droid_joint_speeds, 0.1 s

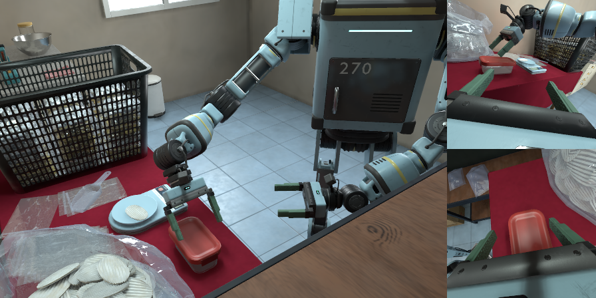R joints 43 41 -14 58 -103 69 -64, 567 -451 114, 45 46 -76, 72 -70 0, 110. L joints 59 -7 -103 49 -143 -32 19, 412 -250 109, 17 -98 0, -98 -17 0, 110. Torso joints 506. Camera 1280 -194 782, -84 -21 -50, -22 98 -5

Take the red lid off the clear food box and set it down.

[0.15, -0.15, -0.05, -0.55, 0.04, -0.12, -0.42, 0.00, 0.00, 0.00, 0.00, 0.00, 0.00, 0.00, 0.00, 0.00, 0.000]
